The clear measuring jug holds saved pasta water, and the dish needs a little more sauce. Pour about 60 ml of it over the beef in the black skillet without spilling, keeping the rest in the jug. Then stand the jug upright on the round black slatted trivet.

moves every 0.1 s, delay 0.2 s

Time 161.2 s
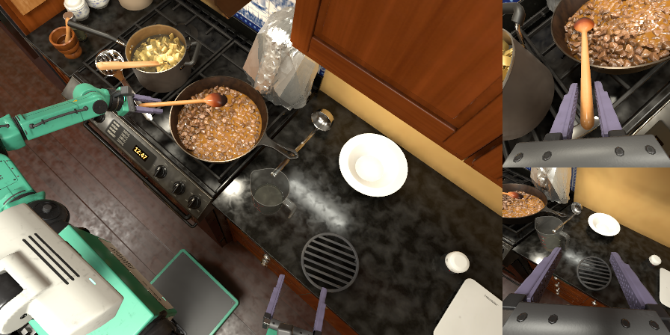C568 R529691260533551580594487470080e487721181 L425748405568567529523517404026e344679332

hold
hold
hold
hold
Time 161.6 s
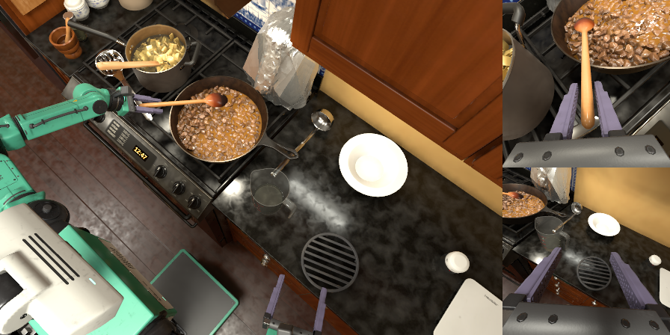C568 R529691260533551580594487470080e487721181 L425748405568567529523517404026e344679332

hold
hold
hold
hold
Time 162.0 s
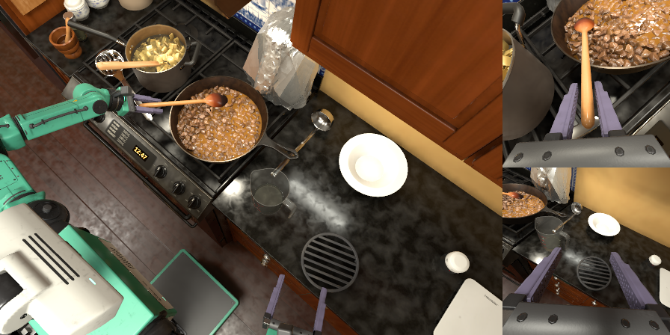C568 R529691260533551580594487470080e487721181 L425748405568567529523517404026e344679332

hold
hold
hold
hold
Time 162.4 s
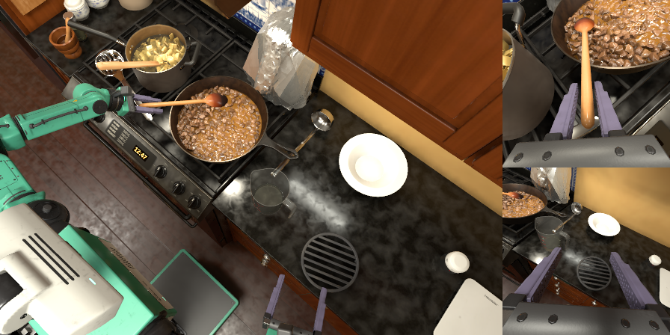C568 R529691260533551580594487470080e487721181 L425748405568567529523517404026e344679332

hold
hold
hold
hold
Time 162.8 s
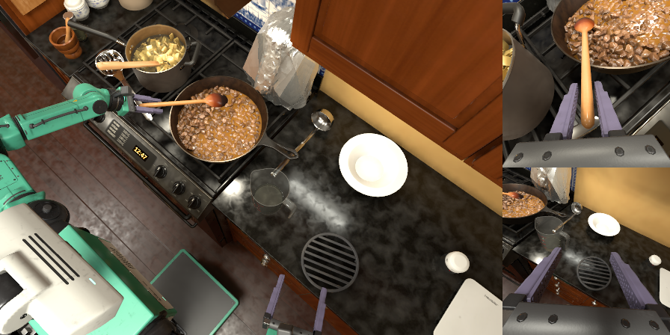C568 R529691260533551580594487470080e487721181 L425748405568567529523517404026e344679332

hold
hold
hold
hold
